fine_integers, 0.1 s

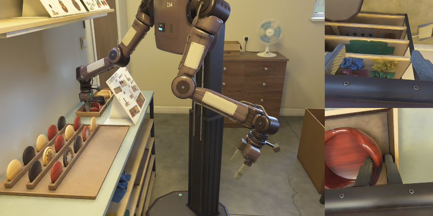R 346 -592 38, 0 0 -100, 62 78 0, 20. L 86 411 70, 35 -29 -89, 64 77 0, 110. Base. Camera 819 1054 696, -49 -79 -37, -85 53 -2
34578,-59166,3822,-10366,-29628,-7,2003,8643,41096,6996,9158,25274,-2223,11000,0,0,0

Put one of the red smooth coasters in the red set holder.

34623,-58935,6296,-9829,-29748,281,2003,8656,41088,7006,9155,25275,-2239,11000,-6,-1,-2
